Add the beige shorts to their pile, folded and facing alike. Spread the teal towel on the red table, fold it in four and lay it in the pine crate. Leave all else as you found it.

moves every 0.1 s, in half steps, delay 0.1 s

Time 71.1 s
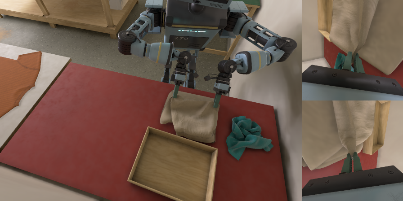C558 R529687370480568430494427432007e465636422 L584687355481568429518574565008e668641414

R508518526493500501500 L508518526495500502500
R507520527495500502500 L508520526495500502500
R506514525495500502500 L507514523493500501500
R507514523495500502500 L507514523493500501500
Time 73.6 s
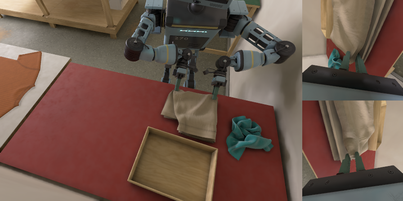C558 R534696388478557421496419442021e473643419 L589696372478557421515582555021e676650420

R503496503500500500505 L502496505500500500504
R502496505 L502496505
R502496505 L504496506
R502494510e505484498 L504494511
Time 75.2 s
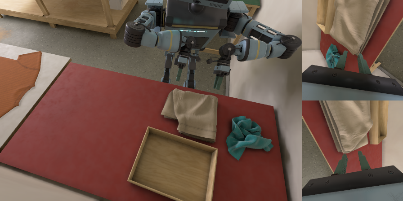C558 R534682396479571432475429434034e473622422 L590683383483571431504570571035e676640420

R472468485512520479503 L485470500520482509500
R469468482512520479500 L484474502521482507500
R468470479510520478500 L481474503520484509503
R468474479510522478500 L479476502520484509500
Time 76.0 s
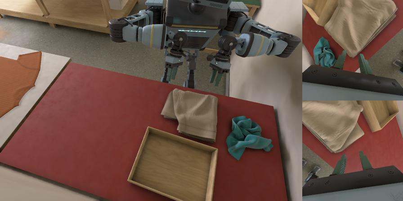C558 R522671388486586451435455439040e455623431 L583673383487586451476546586038e666634414

R483494475505530485500 L481494498515472505503e464486484
R483496475504534486500 L479494497514470504500e459482484
R484498473504534486500 L479494497514470504500
R483498470504534486500e503498499 L477496496514470504500
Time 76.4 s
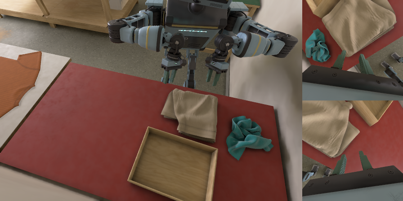C558 R518671382485590458418465455040e454625430 L578672383494591458456535583041e657631410

R484496468504534486500e503500497 L476494494514470504500
R484496467504532486500e504504495 L476496494514470504500
R483498466504532486500 L475496493514470504500
R483496464504534486500 L475498493514470504500
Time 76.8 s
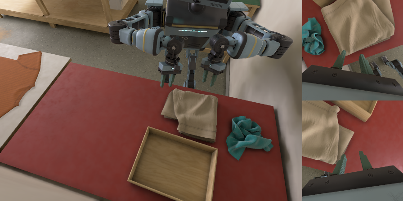C558 R514670375484592465406475477040e455625430 L573670381499594467437525574041e649629407

R483496464504534486503 L473496492513470506500
R482498463504532486500 L473496492513470506500
R482500461504532486500 L471496491514470504500
R483498459504534486500 L469498490514470504500
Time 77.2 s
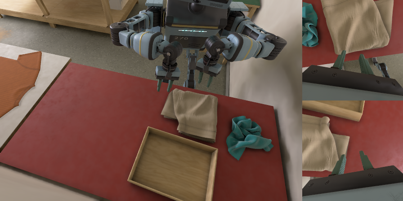C558 R511669367486595472401486500043e457627428 L567670380502597477421515559041e640630405

R484498458502534486500 L470498489514470504503
R484498458502534486500 L470498489514470504500
R485500456504532486500e524500487 L468498488514470504500
R484498453504532486500e525498487 L468500488513470506500
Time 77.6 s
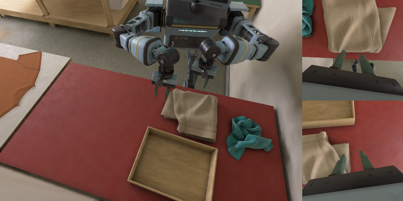C558 R507669357490597478403496525043e462628425 L560669377503599488409507541044e631630404

R484498453503534488500 L468500488513470506500
R485498451503534488500 L466498487514470504500
R486500452503530488500 L466500487512474503500
R492500470501518492500 L480500491507484503500
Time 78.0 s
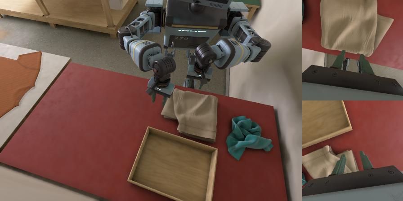C558 R504669347494598483412503548043e469629422 L553669374501600499402501521044e622631403

hold
hold
L499500502
hold
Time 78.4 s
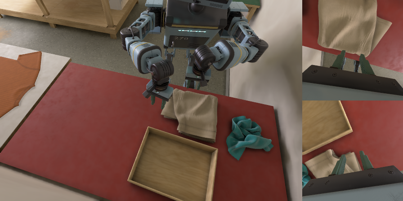C558 R504669346495598483414504550043e470629421 L553669374500600500402500519044e621631403

hold
hold
R500500500 L498500499
hold
hold
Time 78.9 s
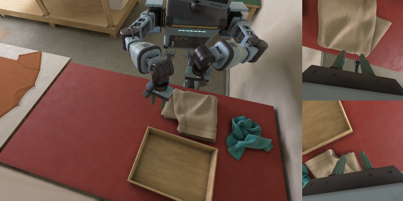C558 R504669346495598483414504550043e470629421 L552669374500600500402500519044e621631403

hold
B501499503
B505497512
B511495525
B517492538
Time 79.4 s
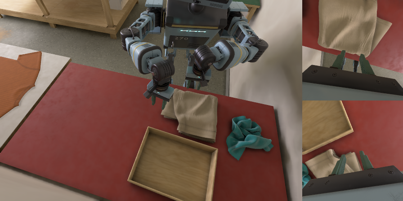C558 R507668344495598483412504548043e472629416 L554669373500600500401500517044e623631404

B521490549
L501502498 B525488559
B529487567
B532486572
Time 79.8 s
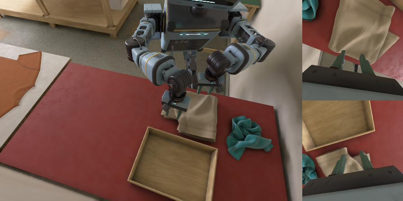C558 R528668327498598483406504534043e484629391 L571669363500600500400500501044e635631405

B533486575
B533486576
B532486575
B530487571
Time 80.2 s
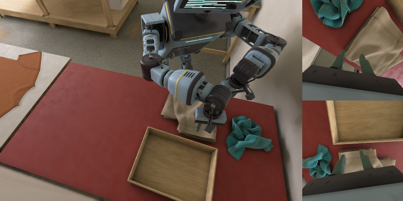C558 R564669310502599483401504512043e506629363 L597669355500600500402500478044e650631410

B527488564
B523489555
B519491545
B514493533
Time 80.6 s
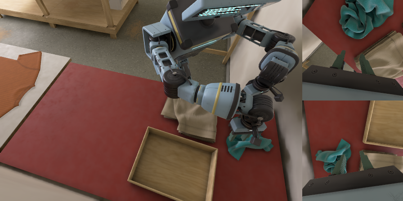C558 R595669302505599484400504494043e527629345 L620669352500600500408500461044e661631416

B509496520
hold
hold
hold
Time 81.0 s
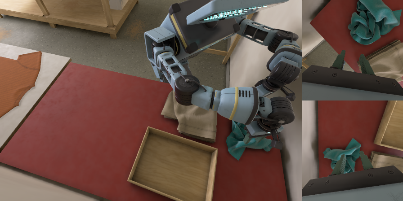C558 R604669301506599484401504489043e532629342 L626669352500600500410500456044e663631417

hold
hold
hold
hold
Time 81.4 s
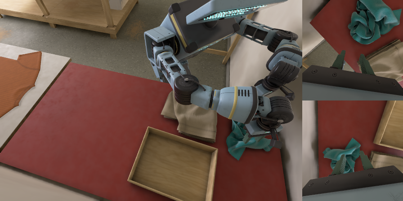C558 R604669301506598484401504489043e531629342 L626669353500600500410500456044e663631417

hold
R500502500500494500500
R501504498500486500500
R499504497501482503500
R499504497501480503500
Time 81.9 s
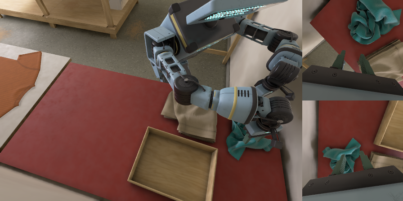C558 R604669301507598484402504482043e531629341 L626669353500600500410500456044e663631417

R502506496501478503500
R500508496501478503500
R500508496499476502500
R499508497499474502500
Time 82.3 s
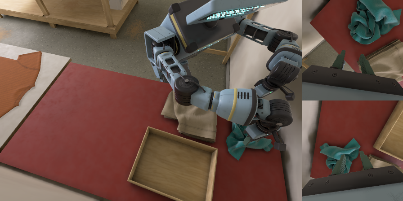C558 R604671300507599486406502466043e532631341 L626669353500600500410500456044e663631417

R499508497501472503500
R500510496501470503500
R502512496501468503500
R500512496501468503500
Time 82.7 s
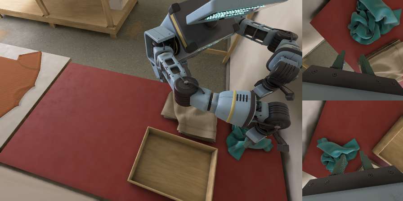C558 R603672299508599488415500447043e532632341 L626669353500600500410500456044e663631417

R499512497501468503500
R499512497501466503500
R500514496501464503500e504500500
R500516496501464503500
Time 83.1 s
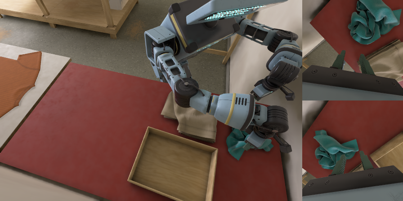C558 R603675299509599491431500427043e533633341 L626669353500600500410500456044e663632417

R502514496501464503500
R502514496501464503500
R499516497500464504500
R499518497500464504497
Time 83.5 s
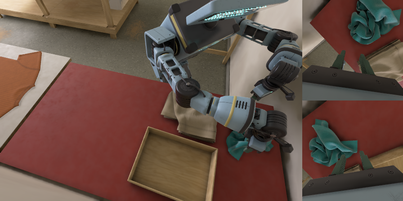C558 R603678298509599494454499411043e534635341 L626669353500600500410500456044e663632417

R499518497501462503500
R499518497501462503500
R499518497500464504500
R501518498500464504500
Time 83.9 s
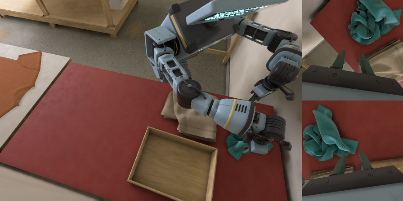C558 R603682297507600497480499402040e536637342 L626669353500600500410500456044e663632417

R501518498501464503500
R499518497501464503500
R499518497501464503500
R501518498501464503500e515502505
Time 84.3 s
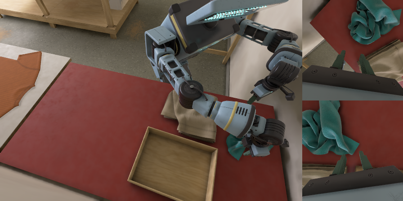C558 R603686297505600499507499400040e539640343 L626669353500600500410500456044e663632417

R501518498501466503500
R499518497498470504500
R498520499498472504500
R501516498499472502500
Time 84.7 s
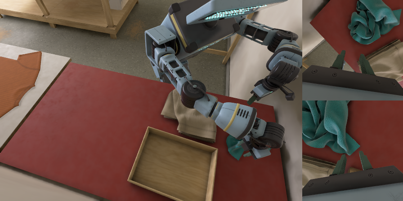C558 R603690296503600501531500405040e541641343 L626669353500600500410500456044e663631417

R501516498499472502500
R500518500499474502500
R498518499499476502500
R498516499499478502500
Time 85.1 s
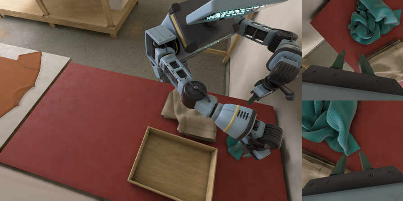C558 R603694296501600501550500413040e542643344 L626669353500600500410500456044e663631417

R501514498497480501500
R501514498498480499500
R500512500500482500500
R500510500500486500500
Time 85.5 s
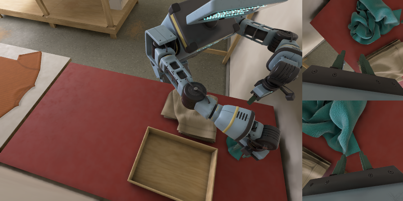C558 R603697296501600500563499422040e542644344 L626669353500600500410500456044e663631417

R500506500499492502500
hold
hold
R499508502
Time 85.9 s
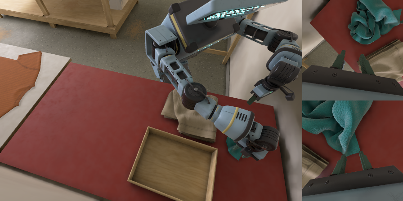C558 R603698296500600500567500425040e543645344 L626669353500600500410500456044e663631417

R499514502
R497520501
R497522503
R497524503501500498500
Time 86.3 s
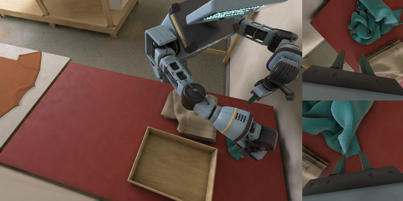C558 R603701296500600500566500425040e541647343 L626669353500600500410500456044e663631417

R495524502
R497520503
R499516502e501500498
hold
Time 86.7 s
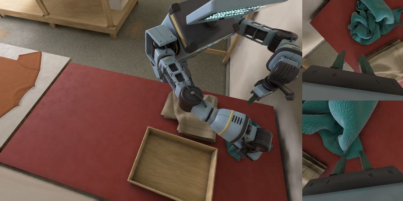C558 R602706297501600500567500425040e540649343 L626669353500600500410500456044e663631417

R500502500
hold
hold
hold
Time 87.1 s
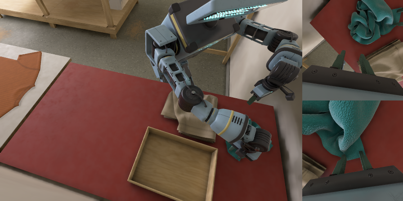C558 R602707297501600500567500425040e540648343 L626669353500600500410500456044e663631417

hold
R498504499
R498506499
R500508500
R500508500
R500508500
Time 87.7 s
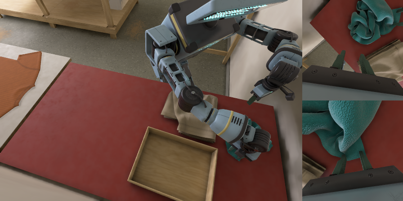C558 R602708297501600500566500425040e540649343 L626669353500600500410500456044e663631417

hold
hold
R500508500500500500493
hold
hold
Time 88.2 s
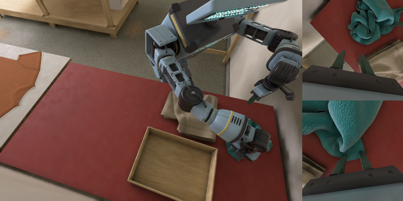C558 R602708297501600500566500425033e540649343 L626669353500600500410500456044e663631417

hold
R500506500500500500497
R500508500500500500496
R500508500500500500494
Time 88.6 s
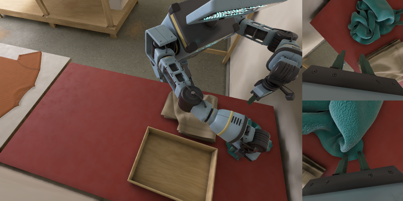C558 R602708297501600500566500425029e540649343 L626669353500600500410500456044e663631417

hold
hold
hold
R501508498500500500495
hold
